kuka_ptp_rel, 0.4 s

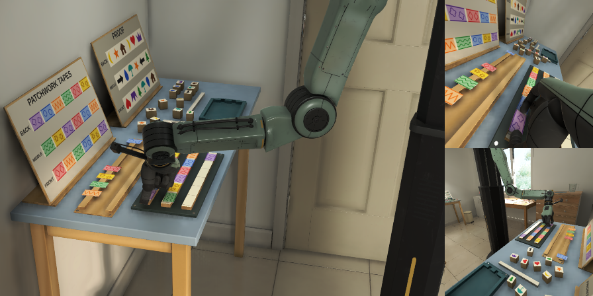R joints -35 9 78 -39 -90 115, 537 155 816, 20 6 -98, 27 -96 0, 22, tips 22 27 128, 23 85 130, 8 52 83, -13 49 74. Torso joints 772. Base. Camera -183 1212 1565, 40 -81 -43, -89 -45 3

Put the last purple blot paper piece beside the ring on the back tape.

GRIP(26.5)
SET_thumb({thumb_x -0.1, thumb_y -1.9, thumb_z -0.1})
SET_index({index_x -1.0, index_y 2.2, index_z -0.3})
